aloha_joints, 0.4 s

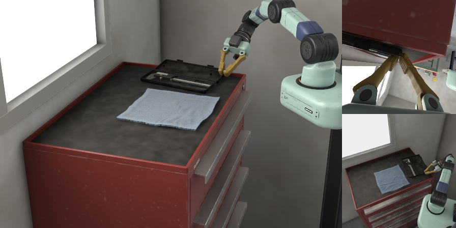R joints 95 66 54 42 93 42, 184 -318 28, 70 37 -62, -51 86 -7, 2. Torso joints 780. Camera 1143 1235 693, -40 -82 -41, -90 44 -1
[1.651, 1.153, 0.941, 0.727, 1.626, 0.736, 0.02, 0.780]

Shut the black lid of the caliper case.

[1.563, 0.883, 1.228, 0.608, 1.397, 0.771, 0.00, 0.780]
